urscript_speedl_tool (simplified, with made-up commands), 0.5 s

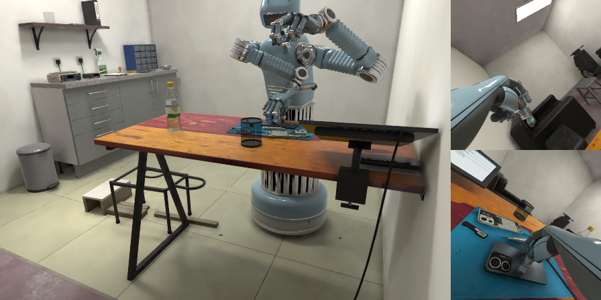R 228 319 1276, 0 100 -7, -74 -5 -67, 33, tips 16 64 127, 25 114 127, 6 114 126, -12 114 122, -28 117 106. L 179 3 996, -35 87 -36, 61 50 62, 40, tips 16 -61 127, 26 -117 127, 7 -118 127, -9 -63 72, -20 -61 62. Camera 1067, -1 33 94, 100 3 0

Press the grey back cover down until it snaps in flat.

right: speedl(in_tool([0.002, 0.002, -0.050, 0.00, 0.00, 0.00]), a=5)
right: rq_move(177)
right: set_thumb([0.000, 0.000, 0.000])
right: set_index([0.000, 0.000, 0.000])
right: set_middle([0.001, 0.002, 0.002])
right: set_ring([0.000, 0.000, 0.000])
right: set_little([0.000, 0.000, 0.000])
left: speedl(in_tool([0.000, 0.000, 0.000, 0.00, 0.00, 0.00]), a=5)
left: rq_move(161)
left: set_thumb([0.000, 0.000, 0.000])
left: set_index([0.000, 0.000, 0.000])
left: set_middle([0.000, 0.000, 0.000])
left: set_ring([0.000, 0.000, 0.000])
left: set_little([0.000, 0.000, 0.000])
